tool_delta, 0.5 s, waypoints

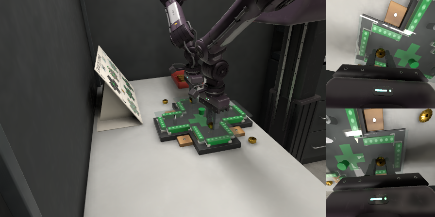R 108 445 924, 1 100 0, -20 0 98, 26. L 154 445 709, 0 100 0, -44 0 90, 26. Base. Camera 511, -3 46 89, 100 6 0

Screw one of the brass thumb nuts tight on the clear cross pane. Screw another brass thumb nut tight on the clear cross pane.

R501500500500500499475 L501500501500500511474 B500500500
